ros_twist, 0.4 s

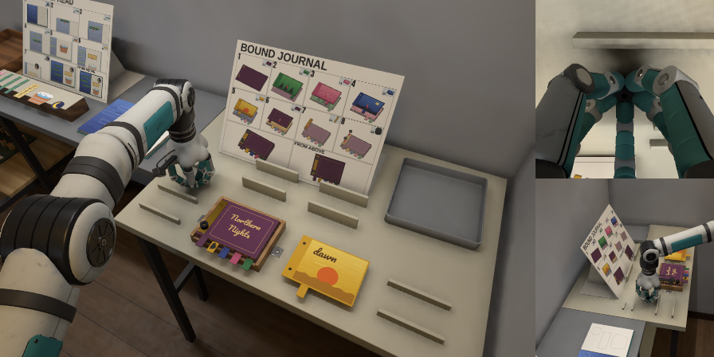R 593 525 21, 0 0 -100, 50 86 1, 13, tips 0 -14 146, 13 -4 146, 8 11 146, -8 12 146, -15 -4 146. Base. Camera 346 -121 703, 41 56 -72, 78 -62 -3

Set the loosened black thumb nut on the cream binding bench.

twist: {linear: {x: 0.002, y: 0.001, z: -0.012}, angular: {x: -0.01, y: 0.01, z: -0.02}}
gripper: {position: 0.014}
thumb: {thumb_x: 0.000, thumb_y: -0.016, thumb_z: 0.006}
index: {index_x: 0.019, index_y: -0.005, index_z: 0.009}
middle: {middle_x: 0.015, middle_y: 0.020, middle_z: 0.012}
ring: {ring_x: -0.011, ring_y: 0.013, ring_z: 0.007}
little: {little_x: -0.023, little_y: -0.009, little_z: 0.012}
cmd_vel: {linear: {x: 0.000, y: 0.000}, angular: {z: 0.000}}
